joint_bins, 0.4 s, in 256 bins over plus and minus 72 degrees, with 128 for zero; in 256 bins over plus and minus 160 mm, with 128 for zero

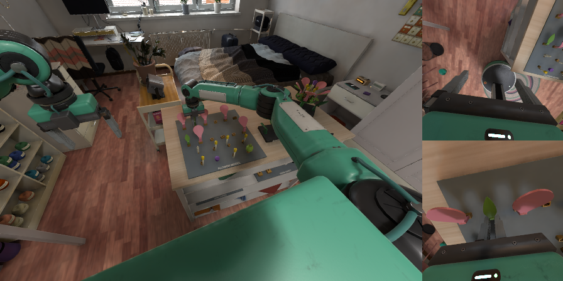R joints 80 23 -91 62 86 -83 44, 735 -155 888, -5 0 -100, -6 -100 0, 11. L joints 103 46 -84 116 -76 100 -108, 503 192 1142, 0 0 -100, 0 -100 0, 110. Torso joints 659. Base. Camera 139 -18 1448, 60 -24 -76, -36 -93 1

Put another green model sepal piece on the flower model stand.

138 141 127 145 134 120 109 18 128 128 128 128 128 128 128 255 127 128 128 128
